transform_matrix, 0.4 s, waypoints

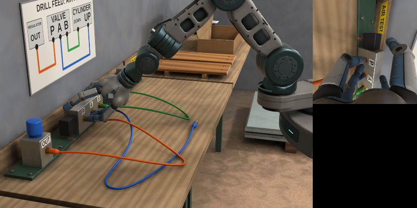R 782 1 930, 70 -17 -70, 31 -81 50, 79, tips 0 -15 157, 87 0 158, 0 83 160, -16 0 157. Base. Camera 625 1302 1445, -4 -94 -35, -100 4 -1
matrix: 0.650 0.306 0.696 0.782 0.564 -0.808 -0.171 0.001 0.510 0.504 -0.697 0.930; gripper: 0.079; thumb: 0.000 -0.015 0.157; index: 0.087 0.000 0.158; middle: 0.000 0.083 0.160; ring: -0.016 0.000 0.157
base: 0.000 0.000 0.000

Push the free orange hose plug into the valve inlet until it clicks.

matrix: 0.645 0.299 0.703 0.785 0.565 -0.806 -0.176 -0.002 0.514 0.511 -0.689 0.930; gripper: 0.125; thumb: 0.000 -0.030 0.150; index: 0.121 0.000 0.140; middle: 0.000 0.117 0.143; ring: -0.024 0.000 0.154
